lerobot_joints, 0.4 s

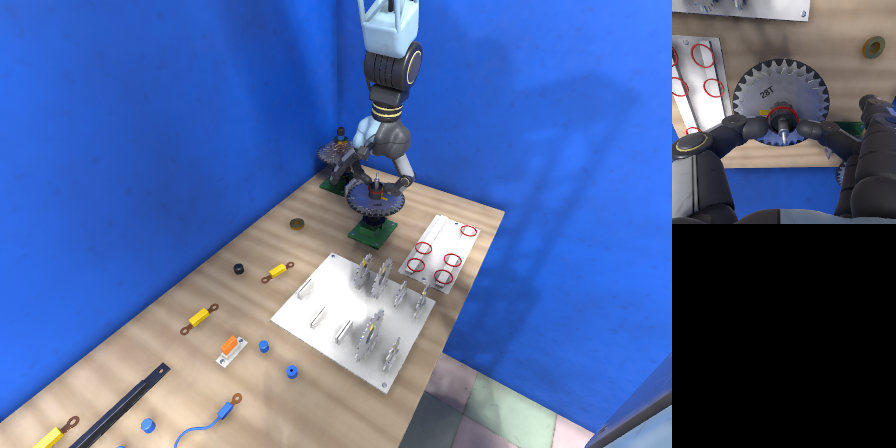R joints -5 68 -23 99 -116 -25 90, 699 -140 135, 5 1 -100, 91 42 5, 32, tips 0 -30 158, 30 100 174, 0 25 160, -30 100 173. Torso joints 857. Camera 184 282 597, 64 -39 -66, -53 -85 -1
{"j1.pos": -4.9, "j2.pos": 68.4, "j3.pos": -22.9, "j4.pos": 98.8, "j5.pos": -115.5, "j6.pos": -24.7, "j7.pos": 90.4, "grip.pos": 21, "thumb_x.pos": 0.0, "thumb_y.pos": -30.2, "thumb_z.pos": 157.7, "index_x.pos": 30.3, "index_y.pos": 100.4, "index_z.pos": 174.0, "middle_x.pos": 0.0, "middle_y.pos": 25.0, "middle_z.pos": 159.7, "ring_x.pos": -30.3, "ring_y.pos": 100.4, "ring_z.pos": 173.4, "t1.pos": 857.1}

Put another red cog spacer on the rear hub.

{"j1.pos": -4.5, "j2.pos": 69.4, "j3.pos": -22.4, "j4.pos": 98.1, "j5.pos": -114.9, "j6.pos": -24.3, "j7.pos": 89.8, "grip.pos": 11, "thumb_x.pos": 0.0, "thumb_y.pos": -27.7, "thumb_z.pos": 156.8, "index_x.pos": 30.3, "index_y.pos": 100.3, "index_z.pos": 174.1, "middle_x.pos": 0.0, "middle_y.pos": 20.8, "middle_z.pos": 157.7, "ring_x.pos": -30.3, "ring_y.pos": 100.9, "ring_z.pos": 173.4, "t1.pos": 857.1}
